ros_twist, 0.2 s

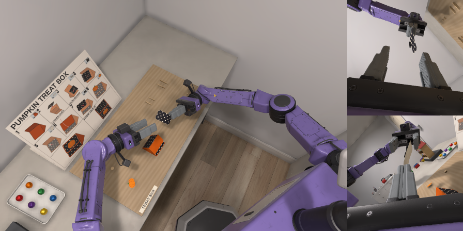R 568 11 186, -16 96 24, 77 27 -57, 0. L 561 129 233, 5 -98 -20, 78 16 -61, 56. Base. Camera 219 327 1074, 34 -32 -88, -56 -83 8

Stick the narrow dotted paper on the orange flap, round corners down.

right_twist: {linear: {x: -0.040, y: 0.017, z: -0.032}, angular: {x: -0.37, y: -0.51, z: 0.16}}
right_gripper: {position: 0.000}
left_twist: {linear: {x: 0.005, y: 0.000, z: -0.026}, angular: {x: 0.27, y: -0.36, z: -0.52}}
left_gripper: {position: 0.094}
cmd_vel: {linear: {x: 0.000, y: 0.000}, angular: {z: 0.00}}
